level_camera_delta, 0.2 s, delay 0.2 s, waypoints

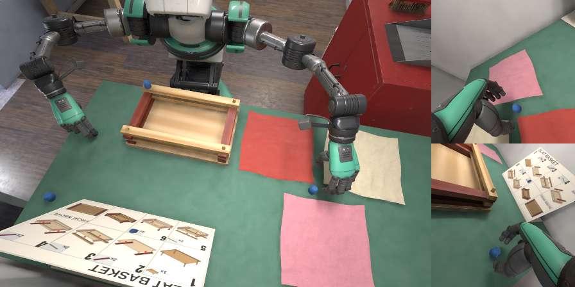R -436 665 427, 0 100 2, 56 1 -83, 45, tips 14 17 124, 24 77 126, 6 77 125, -10 40 66, -22 39 59. L 315 615 228, 0 100 0, -16 0 99, 60, tips 15 -9 124, 21 -84 126, 4 -84 125, -13 -85 122, -28 -87 109. Base. Camera 1511, 1 88 48, 100 -1 0

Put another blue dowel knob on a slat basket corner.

R500509501500502500501t500500500i501499500m500500500r500500499l500500500 L499499500t500500500i500501500m500500500r500500500l500500500
